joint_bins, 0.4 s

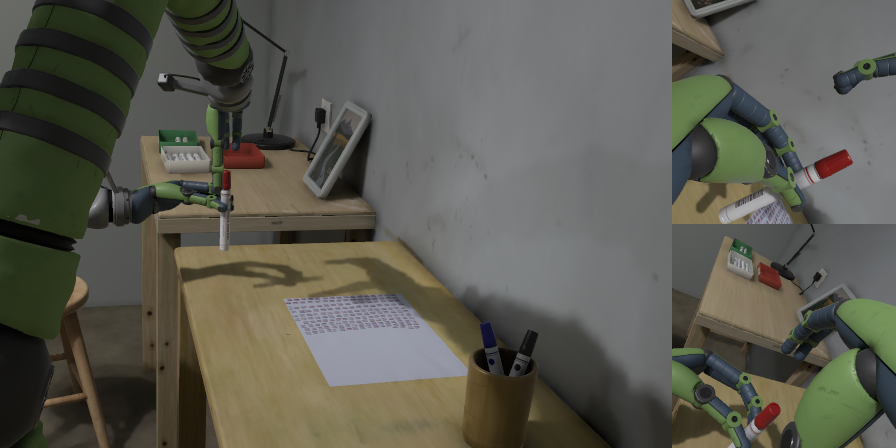R joints -36 32 -19 95 17 9 -28, 718 15 224, 24 16 -96, 84 45 28, 118, tips 15 -27 141, 23 110 144, 6 111 144. L joints 53 99 87 106 40 -18 -62, 726 25 153, 17 -98 0, -98 -17 0, 11, tips 13 -28 146, 23 -54 144, 6 -55 145. Torso joints 328. Camera -287 -732 528, 84 45 -30, 49 -87 7

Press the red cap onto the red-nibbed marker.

111 124 114 151 134 92 137 255 128 128 128 128 128 128 128 128 128 125 115 126 130 153 113 145 0 128 128 128 128 128 128 128 128 128 128
